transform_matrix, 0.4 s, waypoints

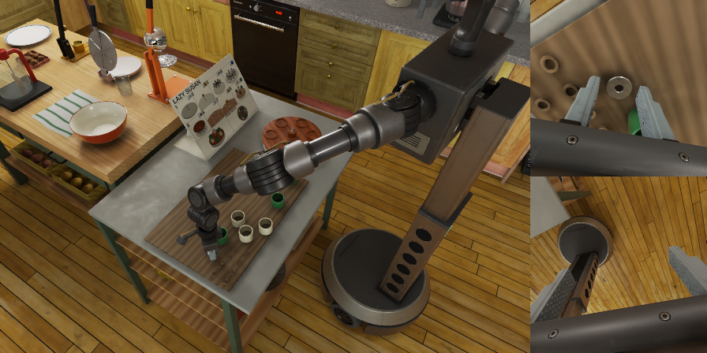R 324 -417 500, 0 0 -100, 0 -100 0, 110. L 376 722 35, 0 0 -100, 87 -49 0, 43. Base. Camera -201 1068 1138, 46 -49 -75, -73 -68 0
right matrix: 1.000 0.000 -0.001 0.324 0.000 -1.000 0.000 -0.417 -0.001 0.000 -1.000 0.500; gripper: 0.110
left matrix: 0.488 0.873 -0.003 0.376 0.873 -0.488 0.000 0.722 -0.001 -0.002 -1.000 0.035; gripper: 0.043
base: 0.000 0.000 0.000

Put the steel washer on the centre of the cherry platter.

right matrix: 1.000 0.000 0.000 0.323 0.000 -1.000 0.001 -0.417 0.000 -0.001 -1.000 0.500
left matrix: 0.487 0.873 -0.001 0.376 0.873 -0.487 0.001 0.722 0.001 -0.001 -1.000 0.032
